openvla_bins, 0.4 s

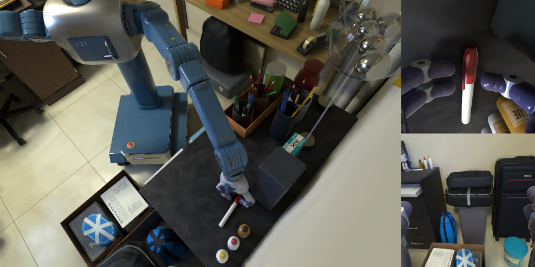R -935 37 813, 78 55 -31, -63 70 -34, 126, tips 0 -75 146, 12 74 147, -12 74 147. L 123 225 805, 18 70 69, 76 35 -55, 26, tips 0 22 129, 12 -21 131, -12 -21 131. Camera 831, -7 -49 -87

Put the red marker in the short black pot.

128 128 128 128 128 128 255 128 128 128 128 128 128 128 128 128 129 132 135 129 128 129 51 128 128 128 128 128 128 128 128 128
